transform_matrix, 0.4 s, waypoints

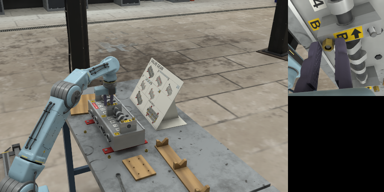R 560 377 185, 0 -1 -100, 100 -10 0, 20. Base. Camera 83 -1005 922, 39 81 -43, 90 -43 1
matrix: 0.099 0.995 -0.003 0.560 0.995 -0.099 -0.007 0.377 -0.008 -0.002 -1.000 0.185; gripper: 0.020
base: 0.000 0.000 0.000

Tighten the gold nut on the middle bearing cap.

matrix: -0.678 0.735 -0.008 0.557 0.735 0.678 -0.007 0.385 0.000 -0.010 -1.000 0.184
base: 0.000 0.001 0.000
